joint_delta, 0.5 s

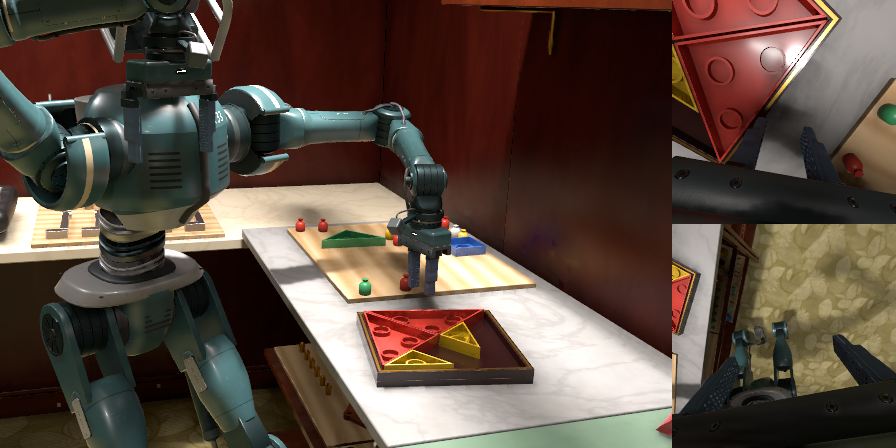R joints 153 46 -119 105 -46 100 -128, 355 -217 399, 0 0 -100, 0 -100 0, 110. L joints 90 71 -102 112 -95 78 -66, 405 333 72, 1 -1 -100, -95 31 -1, 41. Torso joints 369. Base. Camera 1242 -884 600, -63 73 -27, 75 66 3

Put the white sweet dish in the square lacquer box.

L473774516559487494739500 B500500500
